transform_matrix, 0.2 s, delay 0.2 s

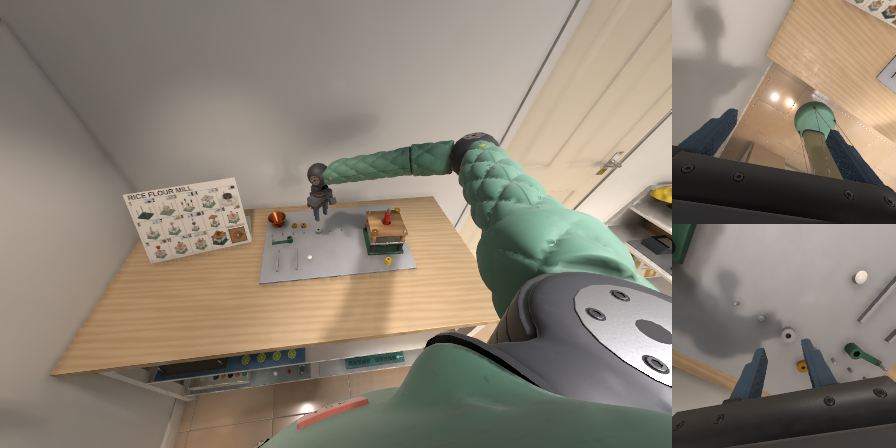R 822 -300 134, 0 0 -100, -44 90 0, 43. L 589 557 632, 0 0 -100, 0 -100 0, 110. Base. Head -26 45. Camera 136 -34 812, 63 -31 -71, -44 -90 0
right matrix: -0.899 -0.438 -0.002 0.822 -0.438 0.899 0.001 -0.300 0.002 0.002 -1.000 0.134; gripper: 0.043
left matrix: 1.000 0.000 -0.001 0.589 0.000 -1.000 0.000 0.557 -0.001 0.000 -1.000 0.632; gripper: 0.110
base: 0.000 0.000 0.000
head: -0.457 0.779

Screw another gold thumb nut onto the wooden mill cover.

right matrix: -0.787 -0.617 0.000 0.893 -0.617 0.787 -0.004 -0.247 0.003 -0.003 -1.000 0.103
left matrix: 1.000 0.000 -0.002 0.589 0.000 -1.000 -0.001 0.557 -0.002 0.001 -1.000 0.632
